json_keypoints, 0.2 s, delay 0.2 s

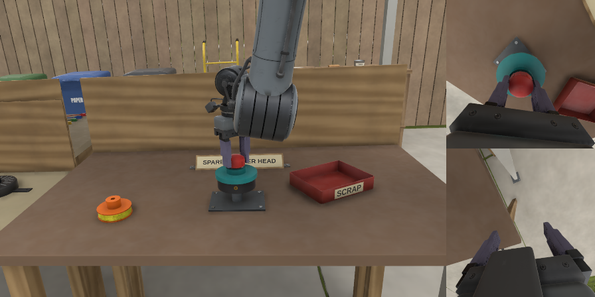R 316 -233 130, 0 0 -100, 0 -100 0, 94. L 309 420 125, 0 0 -100, 72 -69 0, 46. Base. Camera -546 221 467, 91 25 -33, 24 -97 -5
{"right": {"points": [315.5, -233.0, 249.6, 315.5, -176.0, 129.6, 315.6, -290.0, 129.6]}, "left": {"points": [308.6, 420.0, 245.3, 332.4, 396.8, 125.3, 284.7, 442.5, 125.2]}, "base": [0.0, 0.0, 0.000]}

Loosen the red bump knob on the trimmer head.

{"right": {"points": [315.3, -232.7, 249.5, 315.4, -175.7, 129.5, 315.4, -289.7, 129.5]}, "left": {"points": [307.7, 420.9, 245.3, 335.5, 394.9, 125.1, 279.9, 448.3, 125.4]}, "base": [0.1, 0.0, 0.000]}
